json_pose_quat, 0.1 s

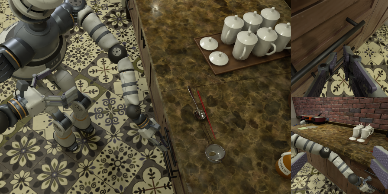R 381 -166 520, 12 98 -13, 99 -11 2, 120. L 679 36 26, 74 1 -67, 2 -100 0, 16. Camera 893 -464 1208, -31 48 -82, 83 56 1
{"right": {"position": [0.381, -0.166, 0.520], "rotation": [0.431, -0.557, -0.507, -0.497], "gripper": 0.120}, "left": {"position": [0.679, 0.036, 0.026], "rotation": [0.004, -0.914, -0.007, -0.405], "gripper": 0.016}}

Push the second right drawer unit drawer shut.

{"right": {"position": [0.381, -0.166, 0.521]}, "left": {"position": [0.655, 0.019, 0.038], "gripper": 0.056}}
